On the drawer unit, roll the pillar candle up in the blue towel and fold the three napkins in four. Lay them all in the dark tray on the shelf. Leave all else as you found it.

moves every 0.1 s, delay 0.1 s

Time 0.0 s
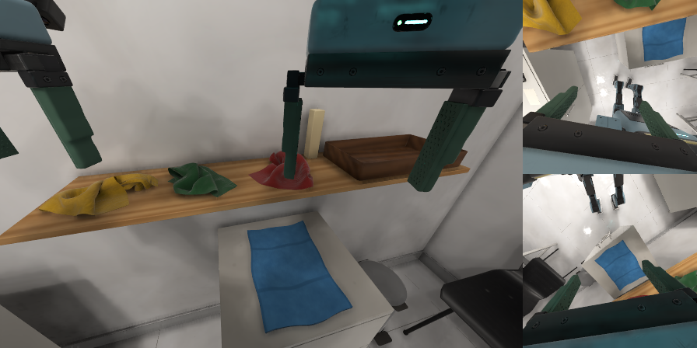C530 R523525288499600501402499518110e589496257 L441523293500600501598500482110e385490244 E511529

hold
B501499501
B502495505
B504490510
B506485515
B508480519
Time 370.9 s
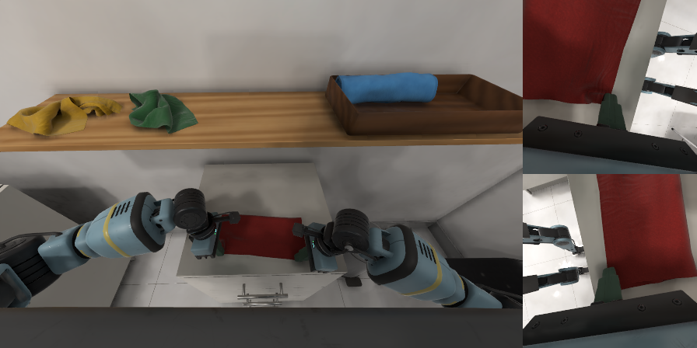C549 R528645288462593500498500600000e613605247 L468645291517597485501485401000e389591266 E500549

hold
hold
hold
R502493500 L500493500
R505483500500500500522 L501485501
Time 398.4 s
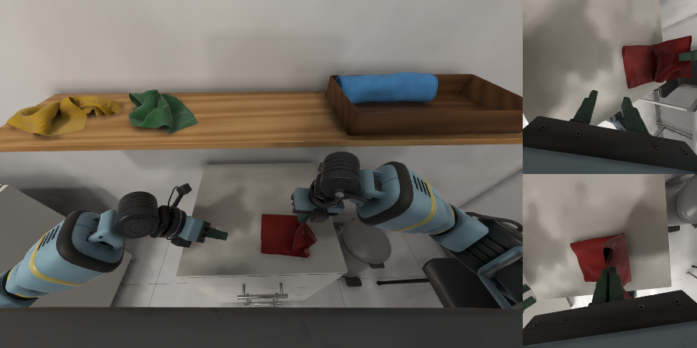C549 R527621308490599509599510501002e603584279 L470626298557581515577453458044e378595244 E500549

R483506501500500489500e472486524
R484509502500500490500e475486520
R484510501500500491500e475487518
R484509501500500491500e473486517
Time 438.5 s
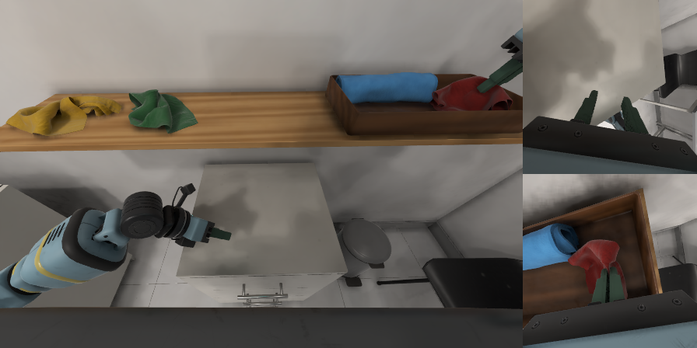C549 R638552359495597526600504501002e620526276 L472626298557581515578453458043e378594247 E500549

R511514502500500498500
R508511501500500498500
R505508500
R503506500500500499500
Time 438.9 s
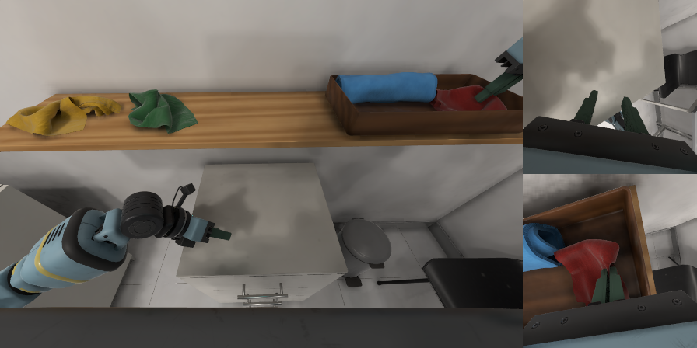C549 R642557360498597526600502501002e620528277 L472626298557581515578453458043e378594247 E500549

R502506500500500499500
hold
hold
hold
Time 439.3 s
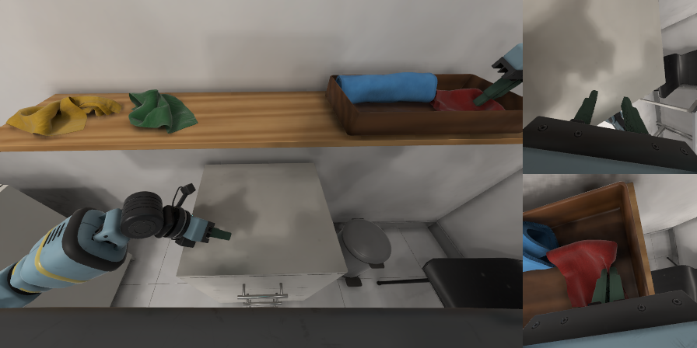C549 R643559360499597526600500501002e621529276 L472626298557581515578453458043e378594247 E500549

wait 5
R499499501500500499520
R498498500500500498540
R498497500500500497538
R499498500
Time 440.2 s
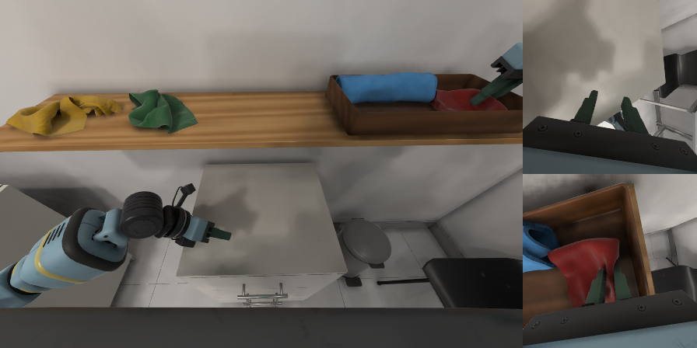C549 R642558360501597526600499501022e621529276 L472626298557581515578453458043e378594247 E500549

R499499500500500499500
hold
hold
R500498500
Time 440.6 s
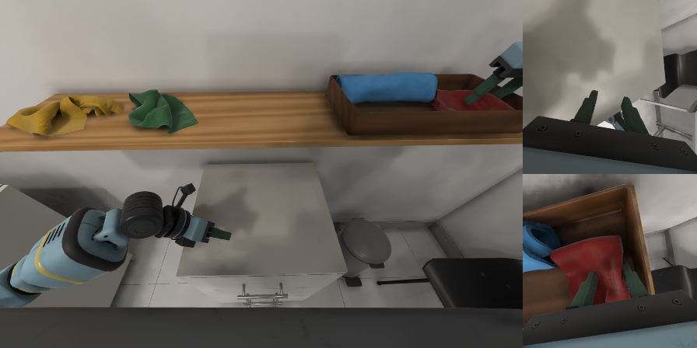C549 R642558360503597526600497501046e621529275 L472626298557581515578453458043e378594247 E500549

R499490499501500499500
R498482499501500498500
R498478498501500497500
R496478498501500498500
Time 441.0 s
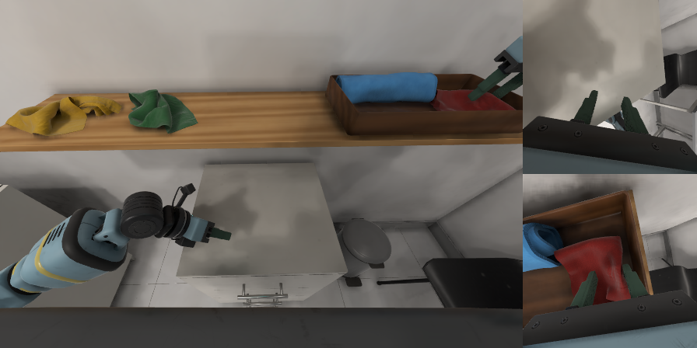C549 R642554360504596527600495501046e621527275 L472626298557581515578453458043e378594247 E500549

R489479495502500500500
R482480490503500501500
R480481487504500502500
R479481487503499502500
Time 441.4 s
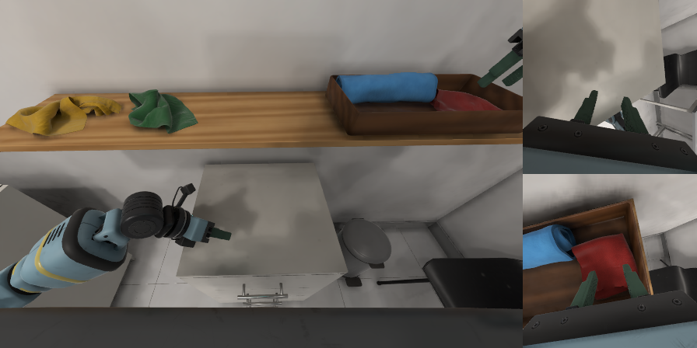C549 R637545358505595530600494501046e623524272 L472626298557581515578453458043e378594247 E500549

R478481488503499503500e509495486
R478481489503500503500
R479481488503500503500
R481483489503500502500
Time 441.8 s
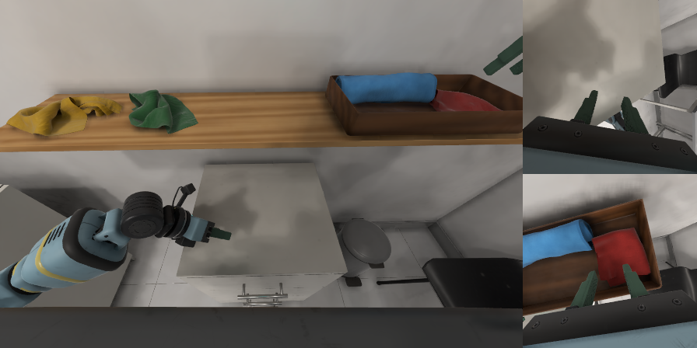C549 R628537353501594535600498501046e628523266 L472626298557581515578453458043e378594247 E500549

R488489493
hold
hold
R500501500
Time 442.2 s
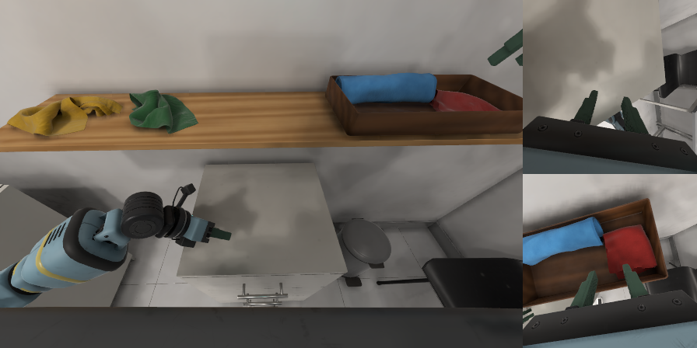C549 R622532349500593538600500501046e629522264 L472626298557581515578453458043e378594247 E500549

hold
R500500500
R499500498500500501500 L500498500
R490502487501500505500 L502488501501501501500
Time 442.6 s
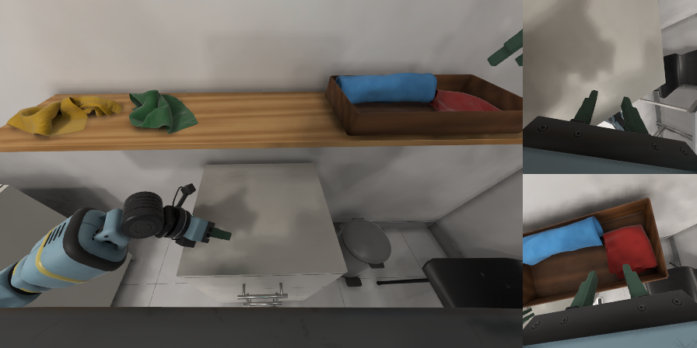C549 R622532349500593537600500501046e629523264 L472626298557581515578453458043e378594247 E500549

R480503475501500509500 L504477501502501502500
R475503469501500512500 L506472501502501503500
R474504469501500512500 L506472502501501503500
R474504469501500512500 L505472502501501503500
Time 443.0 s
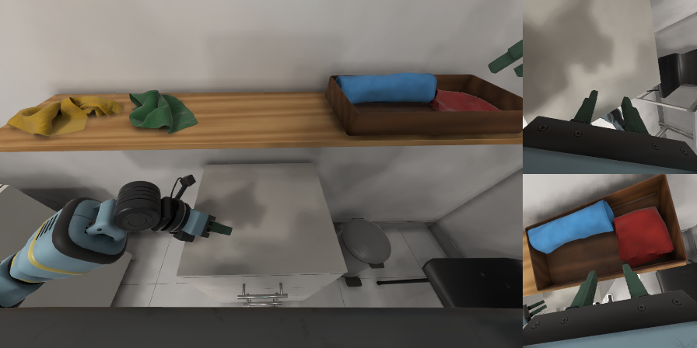C549 R613533337486591540599515501046e636528255 L474615299554583516579457456043e380592254 E500549

R474504469501500512500 L505472502502501503500
R474503469501500512500 L506471502502502503500
R474503469500500512500 L506471502502502503500
R474503469500500512500 L505472502502501503500
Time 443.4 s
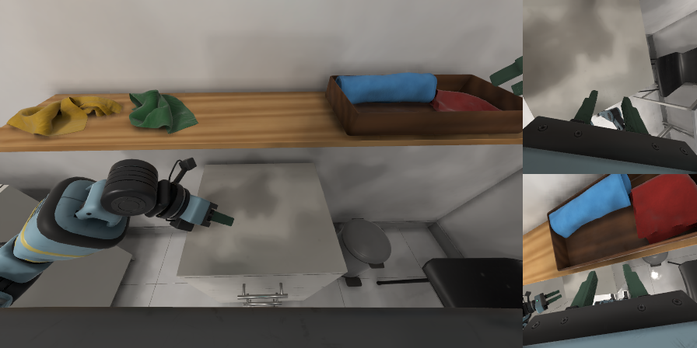C549 R603534326472587541595530501046e641532247 L476604300551584517579461453043e383589261 E500549

R475503471502499512500 L505472502501501503500
R479506480504494508500 L505472502501501503500
R484509490507489504500 L505472502502501503500
R487511495509487503500 L502472503502500503500
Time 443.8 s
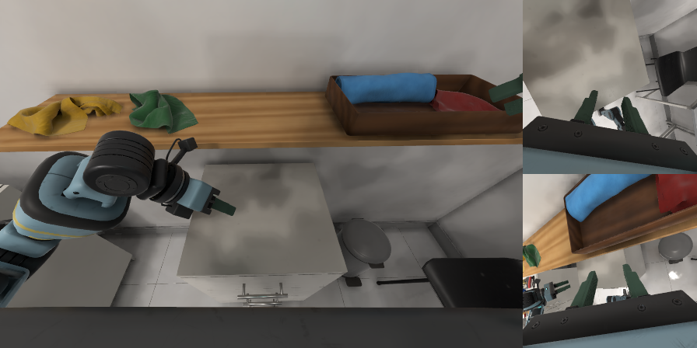C549 R593537315457579543590542511046e645537235 L479590301547586519581467451043e389582272 E500549

R487511496509487502500 L499472503502500503500
R487511495509487502500 L497472503502500503500
R486510495509487502500 L497472503502499503500
R487511495509487502500 L498472503502499503500e503474514
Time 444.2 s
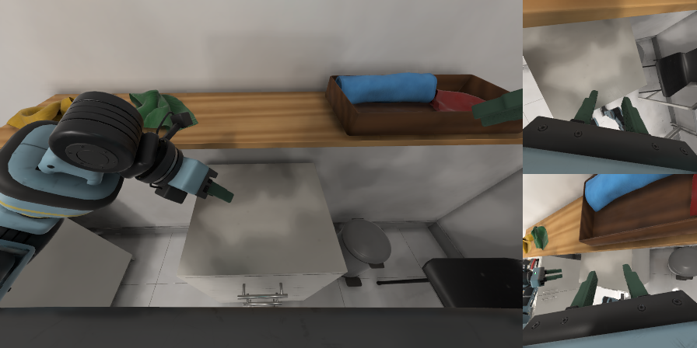C549 R588541314448573544585542531046e646539231 L478580302543588521582471451043e392577278 E500549

R487511495510487502500 L498472502502499503500e498466512
R487511495510487502500 L497472503503499503500e497464510
R487510494509487501500 L497471503503499503500e497464508
R487510495509488501500 L497471503502500503500e500468507
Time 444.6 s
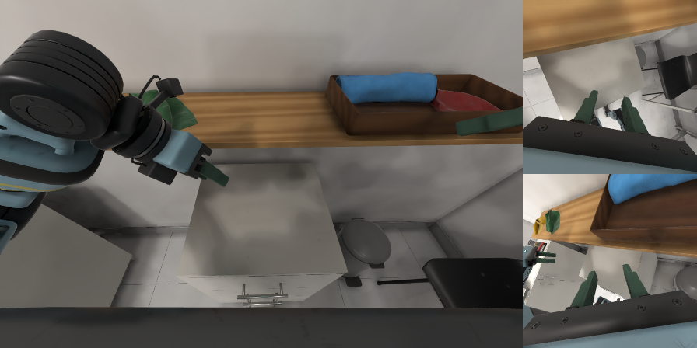C549 R581546311437565543575537555046e647542224 L477565303538589526584478451043e392559284 E500549

R487510495509487502500 L497471503502500503500e501468505
R487511494509487502500 L498472503502499503500e500467503
R487510494510487502500 L497473504502498503500e500470502
R487511494509487502500 L494480510501498503500e500476500
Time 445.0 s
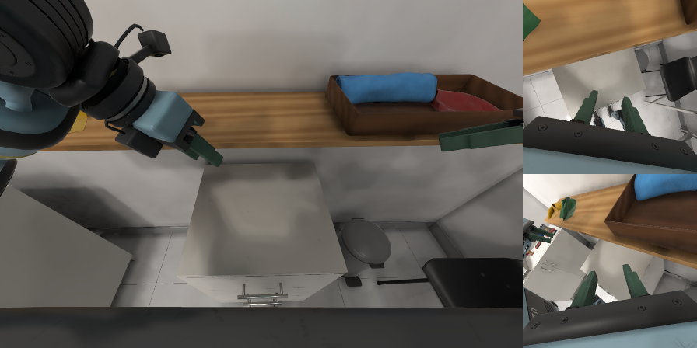C549 R576551309428558539563531571046e647543222 L476555304535589529586483451043e392549285 E500549

R487511494509487502500 L491488517499497504500e498479498
R487510494510487502500 L489491521498495504500e498483498
R488511494509488501500 L489492520498495504500e499484498
R488511494509488501500 L490492520499495504500e499481497
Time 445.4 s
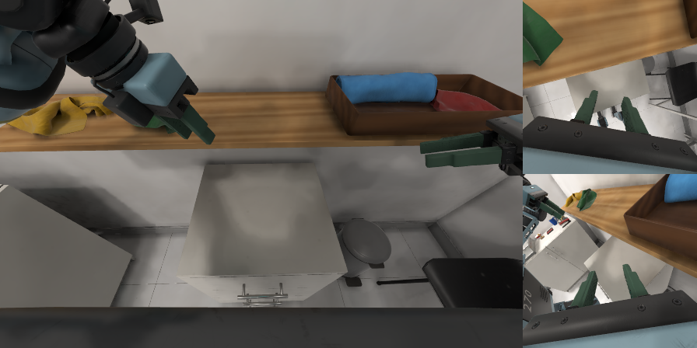C549 R571555306420551532547521585046e647543221 L472549311528592529589487456043e391539285 E500549

R487510493510487502500 L490491520499495505500e503481499
R488511493509487502500 L490491520498495505500e503482499
R488511494509487501500 L490491520498496504500e503481498
R488511494510487501500 L489491520499496504500e503484499
